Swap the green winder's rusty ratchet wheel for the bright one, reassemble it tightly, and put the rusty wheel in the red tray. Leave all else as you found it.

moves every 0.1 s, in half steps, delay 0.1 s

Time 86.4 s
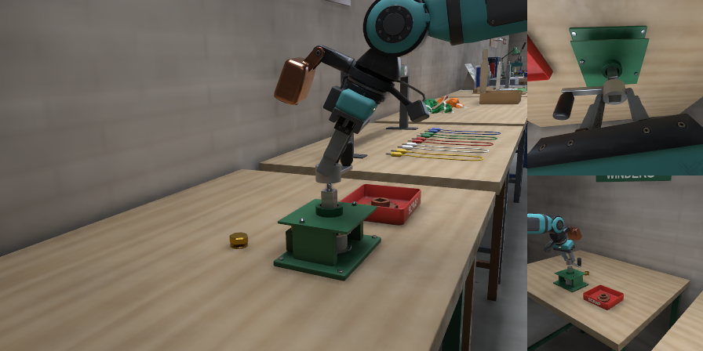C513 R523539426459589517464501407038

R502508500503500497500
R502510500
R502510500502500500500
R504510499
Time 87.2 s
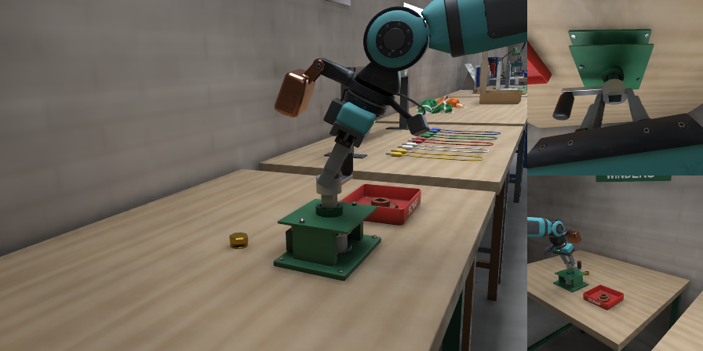C513 R523543426459589518465503406038

R502510500
R502510500
R502510500
R502510500
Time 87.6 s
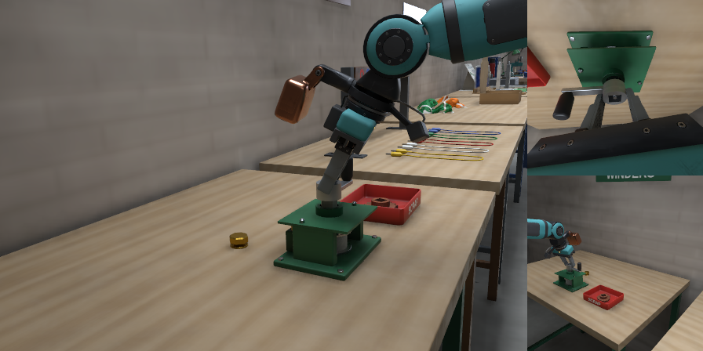C513 R523546426459589518465503406038

R502510498
R502508498
R502506500
hold
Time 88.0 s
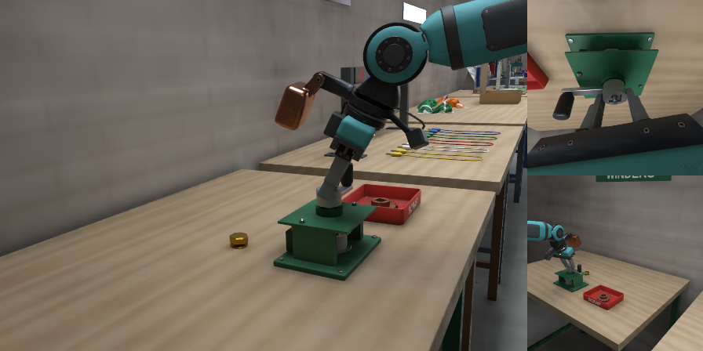C513 R523548426459589518465503406038

R502498500
hold
hold
R502500500500500500512
hold
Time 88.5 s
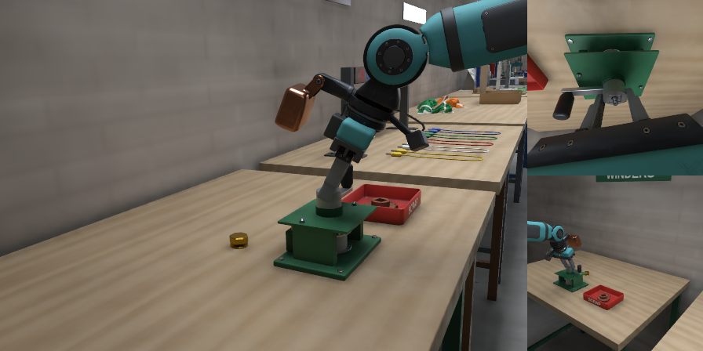C513 R523548426459589518465503406038

hold
hold
R502490498
R502478498
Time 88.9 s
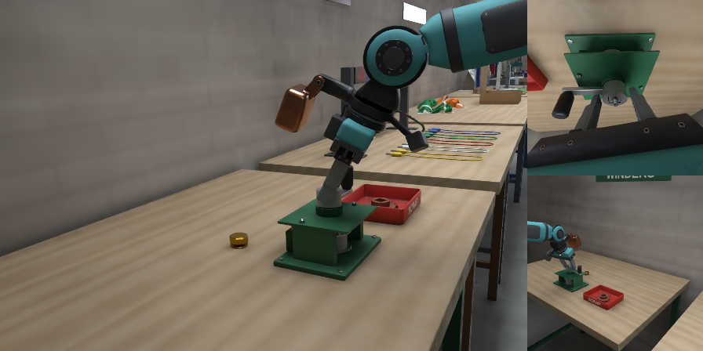C513 R523548426459589518465503406050

R496458501500498498500
R489440505499494494500
R466450512495484489500
R435482521493470479500
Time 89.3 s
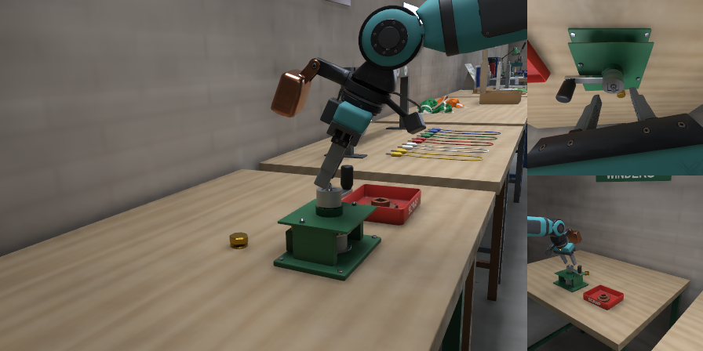C513 R520540427461591516469503405050

R410518529491460471500
R401538533492456465500
R405542534494456464500
R407540533496456466500
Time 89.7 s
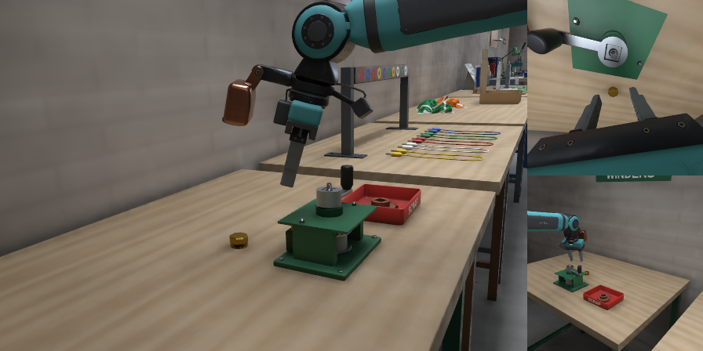C513 R503545433478598503495502400050

R413540532499458467500
R420542528500462471500
R439544522501472477500
R460544515501482485500
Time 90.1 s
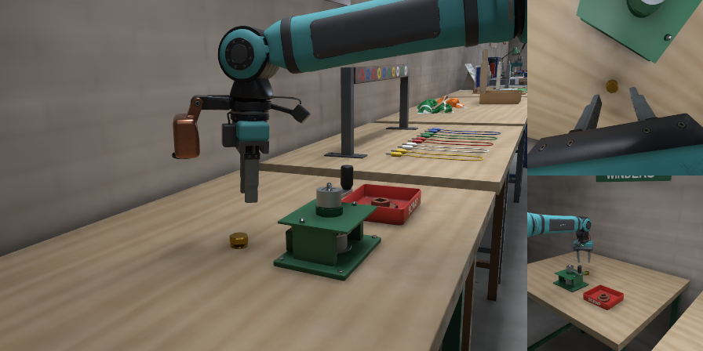C513 R488553438497600499520500402050

R481540508503490493500
R493530504
R500518498
R500506498500500500500
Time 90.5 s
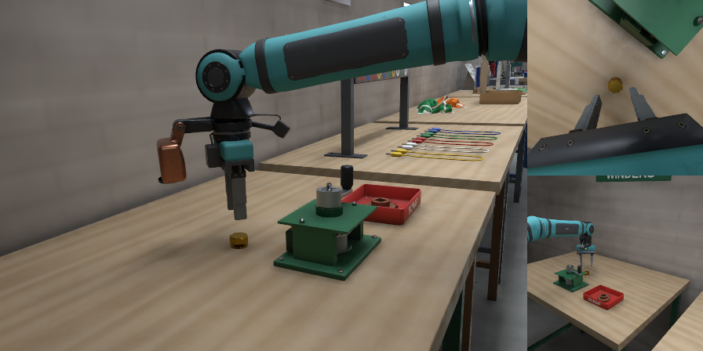C513 R486560440500600500524500403050

hold
hold
hold
hold
R503498497500490500500
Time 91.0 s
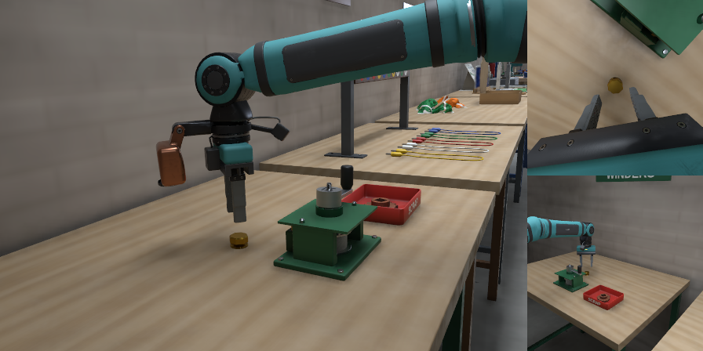C513 R485560440500600500524500403050

R503500497500478500500
R504512499500462502500
R504528499500456502500
R504546499500466500500
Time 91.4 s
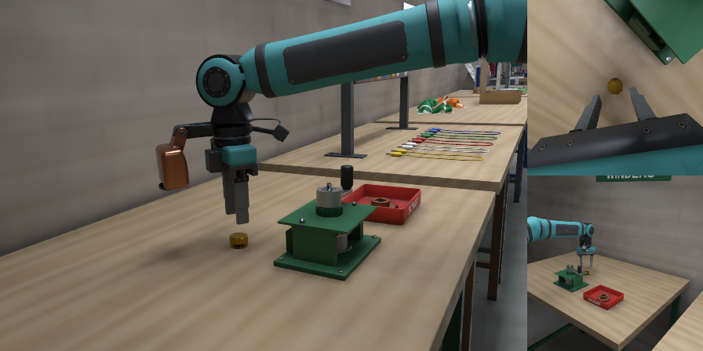C513 R486562440500600500543500409050

R502554498
R502546498
R502532498
hold
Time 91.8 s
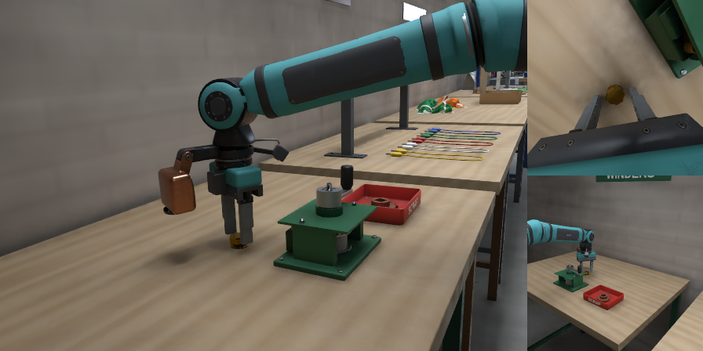C513 R486571439500600500549500413050

R502504498
hold
hold
hold
R502498500500500500460
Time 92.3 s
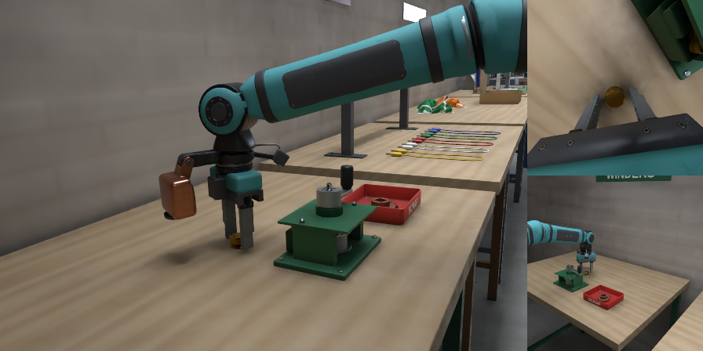C513 R486572439500600500549500413050

R502498500500500500460
R502496500500500500460
hold
R502490498
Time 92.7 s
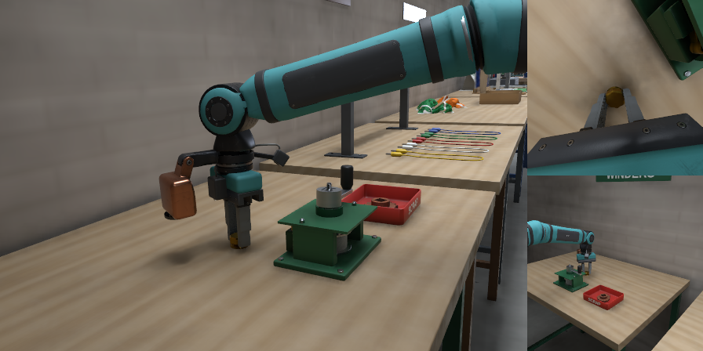C513 R486572440500600500549500413029

R502476498
R503454497500496502500
R507430496500492502500
R517408492500476500500
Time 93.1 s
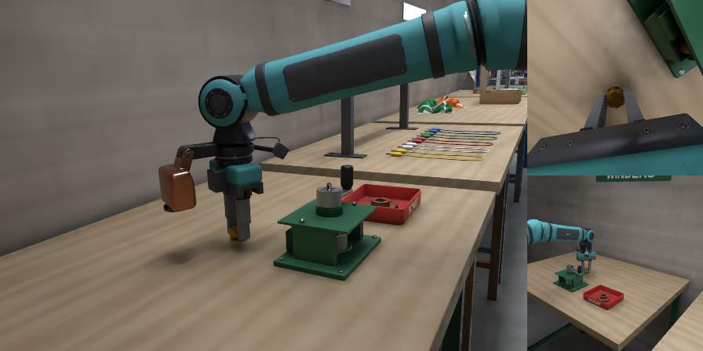C513 R486566439500600500551500414029

R530396487500456500500
R543404482500436500500
R555426479500424500500
R561448478500416500500
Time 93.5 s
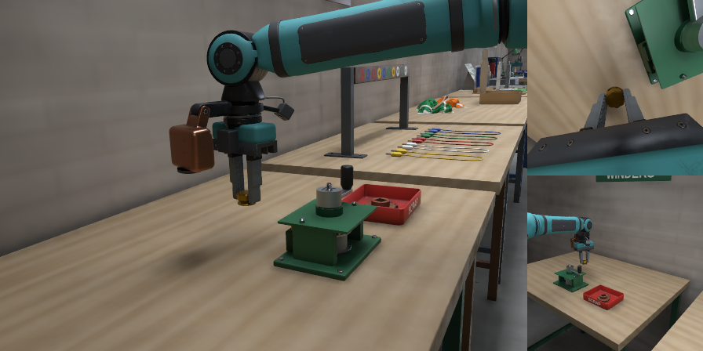C513 R493549437499600500577501437029

R561460478500414498500
R560464476500412498500
R560466476500412498500
R560466476500412500500
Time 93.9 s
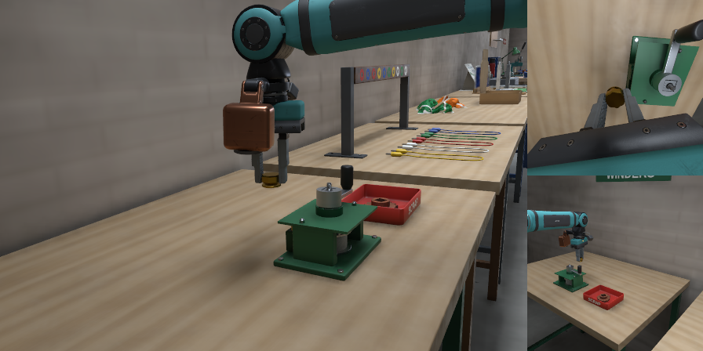C513 R504543433500600500599500487029

R561464478500414500500
R561464478500414500500
R561466478500414500500
R558470477500416498500
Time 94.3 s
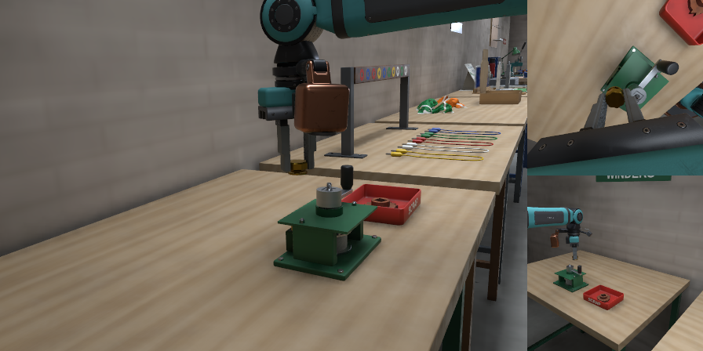C513 R515537429499600500591501541029

R555474479500422498500
R544492484500438498500
R532516489500456500500
R519530492500474500500
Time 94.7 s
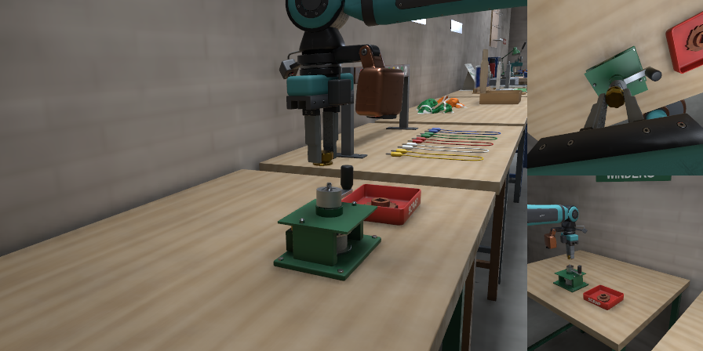C513 R523535426500600499567500575029

R509530496
R503518497
hold
R502500498
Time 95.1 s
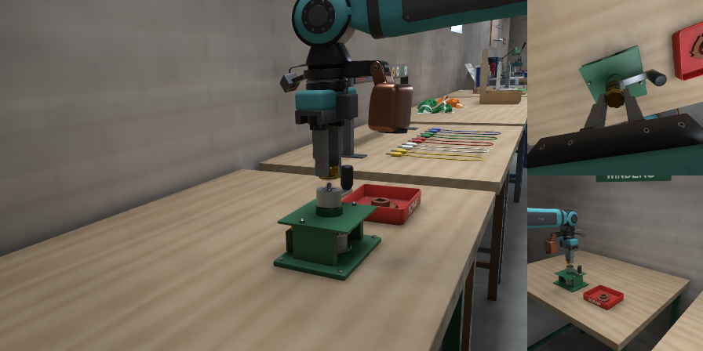C513 R524540426500600499563500578029

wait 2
R502500500
R502504500
R502506500
R503508497502500502500
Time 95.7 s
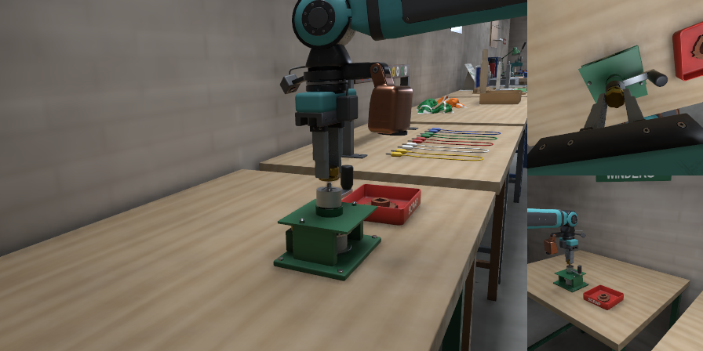C513 R524541426500600499563500578029

R503508497
R503508497
R502506500
hold
